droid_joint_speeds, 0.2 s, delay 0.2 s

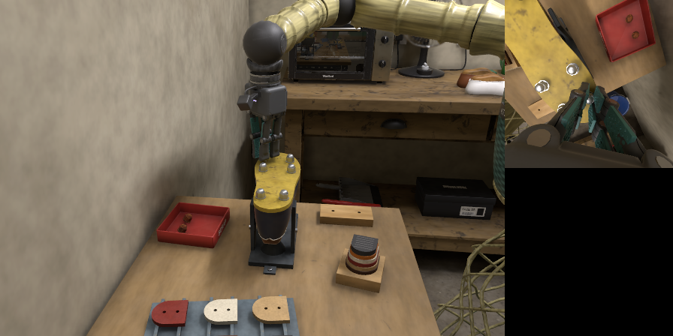R joints 98 25 83 103 97 85 -150, 688 49 175, -1 0 -100, 74 -68 -1, 11. Torso joints 635. Camera 547 927 535, 18 -89 -41, -98 -19 -2

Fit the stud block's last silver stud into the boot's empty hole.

[0.00, 0.00, 0.00, 0.00, 0.00, 0.00, 0.00, 1.00, 0.000]
